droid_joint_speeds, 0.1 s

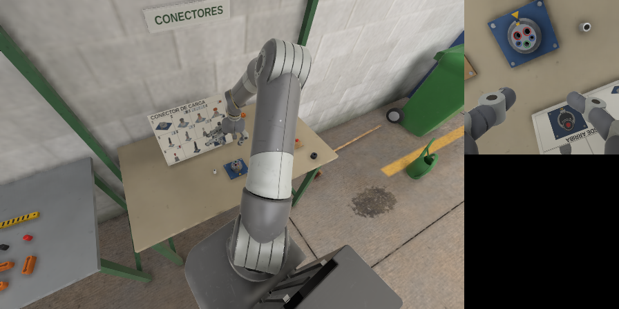R joints 46 45 21 99 -30 45 -84, 560 -264 161, 4 6 -100, 56 83 7, 63, tips 0 -44 175, 30 125 157, 0 42 178, -30 124 158. Torso joints 902. Base. Camera 1 115 943, 50 -34 -80, -57 -82 0

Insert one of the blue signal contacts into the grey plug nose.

[0.01, 0.00, 0.00, 0.00, 0.00, 0.00, -0.01, 0.59, 0.000, 0.000, 0.000, 0.000, 0.000, 0.000, 0.000, 0.000, 0.000, 0.000, 0.000, 0.000, 0.000, 0.078, -0.002, -0.52]
